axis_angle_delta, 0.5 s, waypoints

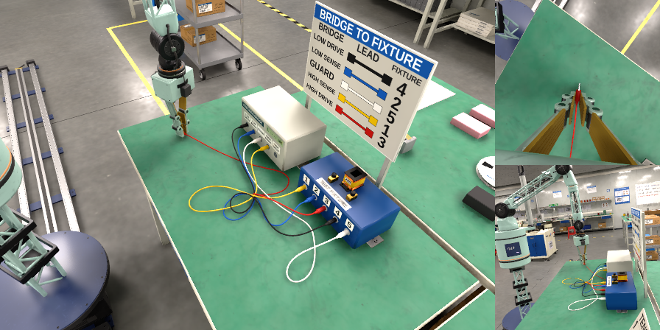R 381 562 33, 0 0 -100, 10 99 0, 11. Base. Camera 1057 -214 841, -32 63 -71, 89 46 1

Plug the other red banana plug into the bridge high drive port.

position: 4.9 -0.9 6.0; rotation: 0.01 0.00 -1.00 20.5; gripper: 0.0
base: 0.0 0.0 0.0
